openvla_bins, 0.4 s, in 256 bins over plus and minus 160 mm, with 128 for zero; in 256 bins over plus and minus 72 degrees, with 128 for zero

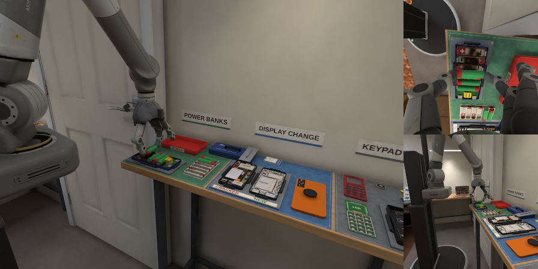R -193 43 863, -1 93 38, 45 -33 83, 59, tips 0 -43 175, 30 105 171, 0 40 178, -30 107 171. Base. Camera 406, 2 -94 -35

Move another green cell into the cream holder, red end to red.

177 127 110 130 81 112 75 128 128 128 128 123 131 128 128 128 128 128 128 128 128 128
